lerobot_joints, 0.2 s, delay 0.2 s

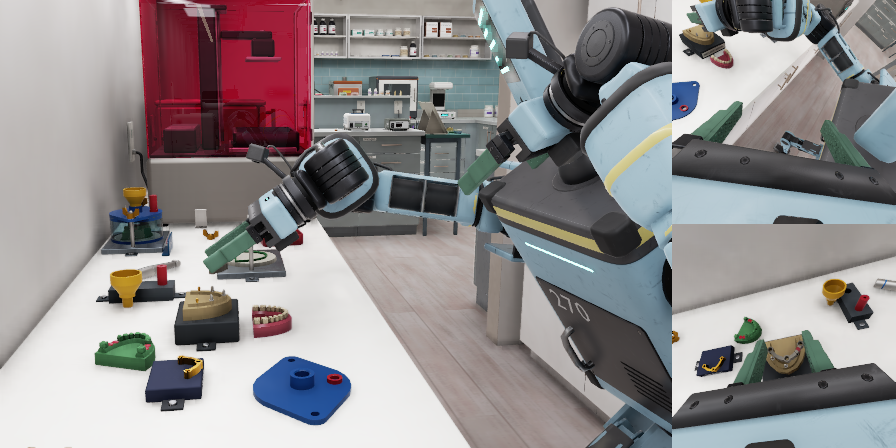R joints 132 21 -80 94 43 -89 -104, 679 -77 106, 82 -9 -56, -11 -99 -1, 49. L joints 124 46 -30 125 -61 86 28, 348 119 241, 15 -77 -62, -92 -34 19, 110. Torso joints 287. Base. Camera 750 818 334, -26 -94 -20, -96 27 0
{"right_j1.pos": 131.7, "right_j2.pos": 20.5, "right_j3.pos": -80.3, "right_j4.pos": 94.4, "right_j5.pos": 42.9, "right_j6.pos": -89.5, "right_j7.pos": -104.0, "right_grip.pos": 45, "left_j1.pos": 124.5, "left_j2.pos": 45.9, "left_j3.pos": -29.8, "left_j4.pos": 125.1, "left_j5.pos": -60.5, "left_j6.pos": 85.6, "left_j7.pos": 28.0, "left_grip.pos": 100, "t1.pos": 287.1, "forward.pos": 0.0, "left.pos": 0.0, "turn_left.pos": 0.0}

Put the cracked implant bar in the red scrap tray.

{"right_j1.pos": 133.7, "right_j2.pos": 33.4, "right_j3.pos": -75.8, "right_j4.pos": 104.5, "right_j5.pos": 48.5, "right_j6.pos": -92.4, "right_j7.pos": -108.1, "right_grip.pos": 36, "left_j1.pos": 124.4, "left_j2.pos": 45.9, "left_j3.pos": -29.7, "left_j4.pos": 125.1, "left_j5.pos": -60.5, "left_j6.pos": 85.6, "left_j7.pos": 28.0, "left_grip.pos": 100, "t1.pos": 287.2, "forward.pos": -0.1, "left.pos": 0.1, "turn_left.pos": 0.0}
